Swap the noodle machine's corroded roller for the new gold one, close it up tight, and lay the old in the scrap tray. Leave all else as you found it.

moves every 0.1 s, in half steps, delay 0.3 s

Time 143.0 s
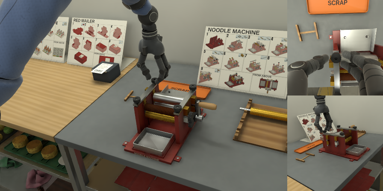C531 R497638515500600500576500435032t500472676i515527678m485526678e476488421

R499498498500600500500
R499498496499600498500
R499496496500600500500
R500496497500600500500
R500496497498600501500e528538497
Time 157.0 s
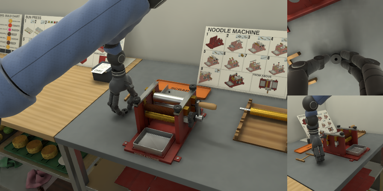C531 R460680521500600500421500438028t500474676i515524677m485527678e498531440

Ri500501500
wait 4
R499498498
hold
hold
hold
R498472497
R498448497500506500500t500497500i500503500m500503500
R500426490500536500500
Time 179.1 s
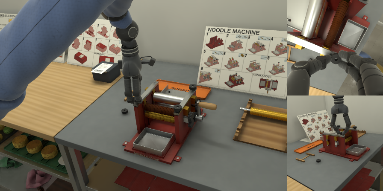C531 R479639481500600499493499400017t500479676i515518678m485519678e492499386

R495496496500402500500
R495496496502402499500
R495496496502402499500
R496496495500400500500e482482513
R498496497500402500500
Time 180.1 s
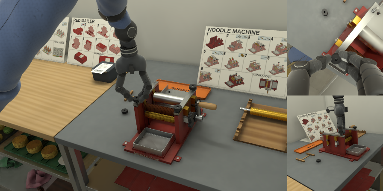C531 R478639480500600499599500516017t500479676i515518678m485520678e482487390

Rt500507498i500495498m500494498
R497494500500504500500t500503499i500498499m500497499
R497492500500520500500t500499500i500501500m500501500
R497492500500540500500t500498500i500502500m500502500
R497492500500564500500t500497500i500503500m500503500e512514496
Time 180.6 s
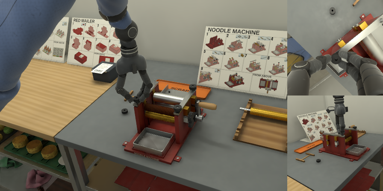C531 R478639480500600500596500528017t500479676i515519678m485520678e482487390

R499494498500586500500t500496500i500504500m500503500e516518496
R499496498500596500500t500495500i500507500m500505500
R500498500500598500500
R500498500500596500500m500502500
R500498500500596500500i500501500
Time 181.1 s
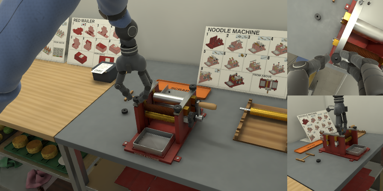C531 R478638480500600500597500474026t500475676i515523678m485524678e483489388

R499496498500598500500
R499496498498598501500e519522499
R499498498498596501500
R500498497499596498500
R499498496500598500500
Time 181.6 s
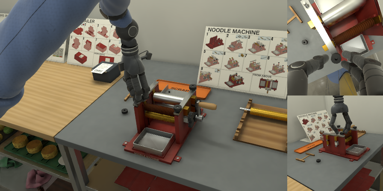C531 R478638481500600501540501408033t500472676i515527678m485527679e489496385

R499500496500596500500t500504500i500496500m500495499
R500500497500596500500i500495500m500494499
R499498496500590500500t500505500m500494500e514522499
R498498497500558500500t500504500i500495500m500495500
R496498498499516498500t500503499i500498499m500498499
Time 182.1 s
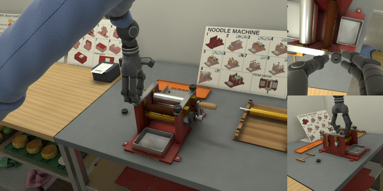C531 R479639480500600500454500411029t500474676i515526678m485525678e494502383

R497500500499462498500t500511496i500492497m500492497
R497498500500422500500t500519492i500486495m500486494
R497496500500404500500t500522491i500483494m500484494
R496496498500400500500t500523489i500482493m500482493e485480511
R496496498500400500500t500522490
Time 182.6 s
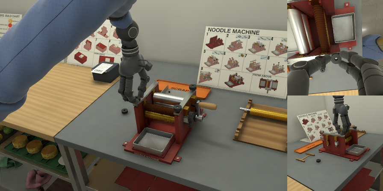C531 R479639481500600500441500419019t500479676i515521677m485520677e496503383

R496496498502402499500t500520491i500485494m500484494
R496496498502402499500t500519491m500485494
R495496496502402499500t500519492i500486495e483480510
R496496498500402500500
R496496498500400500500m500486495
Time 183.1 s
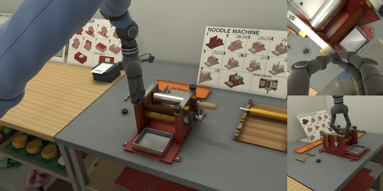C531 R478639481500600500528500404016t500480675i515519677m485519677e491498386

R498496497501400502500t500518492
R498496497503402500500
R498496497502402499500e481480508
R498496497502402499500
R498492497500416500500
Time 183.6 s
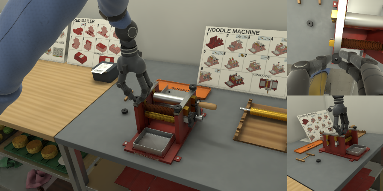C531 R478639480500600500593500463016t500480675i515519677m485519677e486492388

R498482497500452500500e501500494
R499476498e513512483
R499478498e519518482
R498482497e516518488
hold
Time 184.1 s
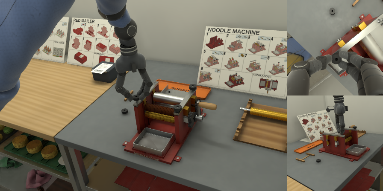C531 R477637480500600500596500529016t500480675i515519677m485520677e482487389

hold
hold
R490488500500520500500
R478482501500544500500
R461492501500564500500
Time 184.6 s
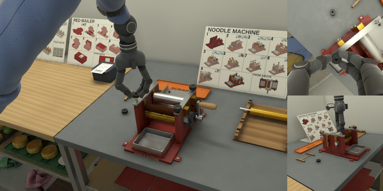C531 R477635480500600500596500528016t500480675i515519677m485519677e484489386

R449508505500574500500
R446524504500580500500
R447532506501584502500
R451536503500586503500e528536532
R452536502500586503500
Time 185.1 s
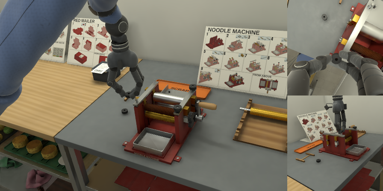C531 R471634481500600500599500486016t500480675i515519677m485519677e486491387

R452540502500586500500
R457542502500584500500
R460544502501584502500
R461548501501586502500e525544541
R466552500500588500500
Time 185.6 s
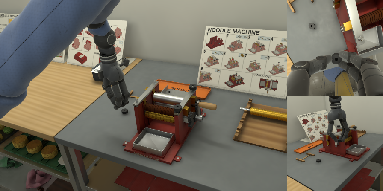C531 R457646483500600500554500416016t500480675i515519677m485519677e492500396

R470554502500590500500
R471556501500592500500
R476558500500592500500e520552542
R480558500501588502500e518552536
R486554498501582502500
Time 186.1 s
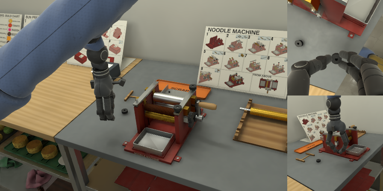C531 R448660484500600500477500403016t500480675i515519677m485519677e498511408

R490544497500564500500
R496536498500544500500
R497530500500522500500
R498528497500508500500t500514494i500489496m500489496
R499516498502502499500t500505498i500496499m500496499
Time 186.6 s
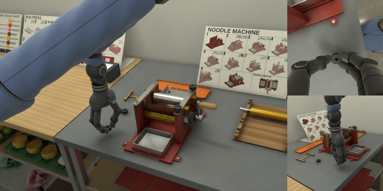C531 R445675484500600500419500441016t500480675i515519677m485519677e502523418

Rt500499500i500501500m500501500
Rt500498500i500502500m500502500
Rt500497500i500503500m500503500
Rt500497500i500504500m500504500
Rt500497500
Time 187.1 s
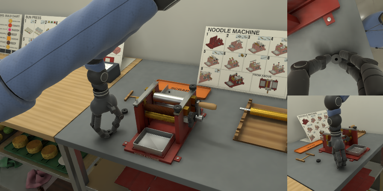C531 R445680484500600500415500447020t500479675i515521677m485521677e504528421

Rt500497500i500503500m500503500
Rt500497500i500502500m500502500
Rt500497501i500502501
Rm500502501
hold
Rt500499500i500501500
hold
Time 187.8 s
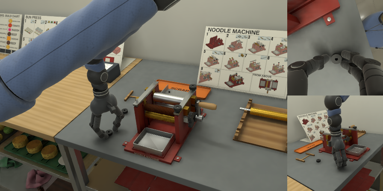C531 R445680484500600500415500447032t500472676i515527678m485526678e504528421

hold
R496470498500502500500
R499442498500508500500t500497500i500503500m500503500
R502416496500534500500
R507406493500562500500e490454441
R514402492500574500500e489452434
R525406490498576501500e489458429
R532410489498574501500
